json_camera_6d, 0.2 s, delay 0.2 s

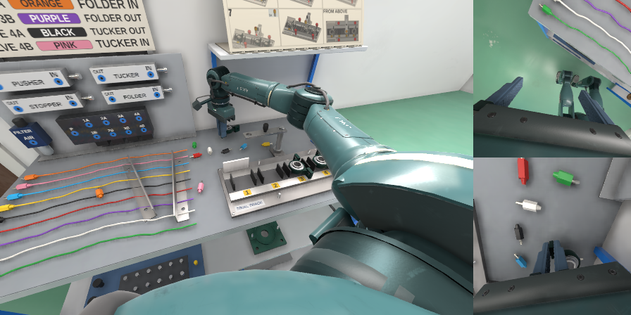R -58 -98 671, 0 75 66, -64 -51 58, 9. L -431 194 118, 0 75 66, 81 -38 43, 110. Base. Head -35 41. Camera 412, 0 -75 -66
{"right": {"position": [-0.058, -0.098, 0.671], "rotation": [-0.771, 0.416, -0.482, -0.637, -0.507, 0.581], "gripper": 0.009}, "left": {"position": [-0.431, 0.194, 0.118], "rotation": [-0.580, -0.534, 0.615, 0.814, -0.384, 0.435], "gripper": 0.110}, "base": [0.000, 0.000, 0.000], "head": [-0.619, 0.720]}

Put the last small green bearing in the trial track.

{"right": {"position": [-0.066, -0.075, 0.611], "rotation": [-0.640, 0.507, -0.578, -0.768, -0.417, 0.485], "gripper": 0.000}, "left": {"position": [-0.431, 0.195, 0.117], "rotation": [-0.580, -0.535, 0.613, 0.814, -0.384, 0.436], "gripper": 0.110}, "base": [0.000, 0.000, 0.000], "head": [-0.618, 0.720]}
